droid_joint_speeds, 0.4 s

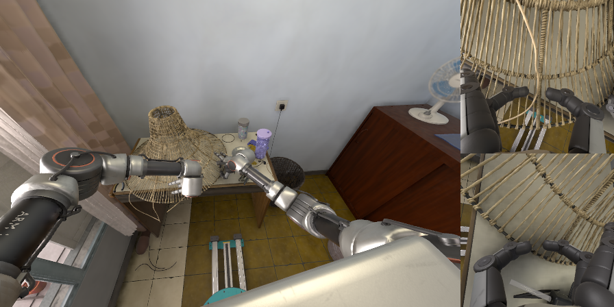R joints 32 13 -40 74 43 -54 23, 709 -101 23, 43 50 -75, 88 -5 47, 16, tips 0 -18 129, 23 102 130, 0 16 131, -23 102 130. L joints 81 8 -121 79 -145 64 26, 650 72 58, 69 12 -72, 23 -97 6, 25, tips 0 22 129, 23 -100 132, 0 -20 131, -23 -102 129. Torso joints 767. Base. Head -14 45. Camera 129 -20 740, 69 -17 -71, -24 -97 0

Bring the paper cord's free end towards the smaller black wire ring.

[0.01, -0.01, 0.00, -0.03, 0.00, 0.01, -0.01, 0.88, 0.000, 0.000, 0.000, 0.000, 0.000, 0.000, 0.000, 0.000, 0.000, 0.000, 0.000, 0.000, -0.02, -0.09, 0.02, -0.15, 0.14, 0.11, -0.09, 0.90, 0.000, -0.016, 0.000, 0.000, 0.000, 0.000, 0.000, 0.016, 0.000, 0.000, 0.000, 0.000, 0.000, 0.000, 0.000, 0.000, 0.00, 0.00]
